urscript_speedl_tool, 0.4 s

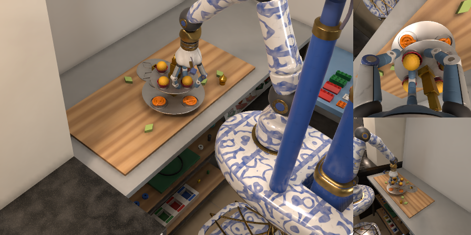R 73 1057 1243, 0 100 0, -93 0 37, 56, tips 0 -36 147, 31 18 147, -31 18 147. Base. Camera 1188, 3 71 71, 100 -4 0

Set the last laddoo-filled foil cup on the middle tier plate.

speedl(in_tool([-0.012, 0.007, -0.061, 0.01, 0.00, -0.05]), a=5)
rq_move(155)
set_thumb([0.000, 0.000, 0.000])
set_index([0.000, 0.000, 0.000])
set_middle([0.000, 0.000, 0.000])
set_base([0.000, 0.000, 0.000])
